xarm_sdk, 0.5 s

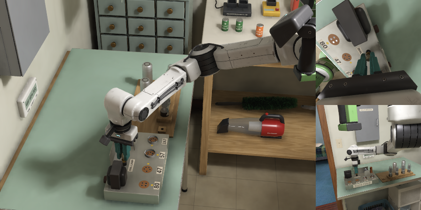R 922 -17 94, -1 0 -100, 88 -47 0, 14. Base. Camera 943 1233 1270, -9 -79 -61, -99 12 -1
arm.set_servo_cartesian([921.6, -17.4, 93.7, -179.7, 0.3, 61.7])
arm.set_gripper_position(126)
base.move(0.0, 0.0, 0.0)

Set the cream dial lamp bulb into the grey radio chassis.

arm.set_servo_cartesian([921.7, -17.3, 92.6, -179.7, 0.2, 62.1])
arm.set_gripper_position(262)
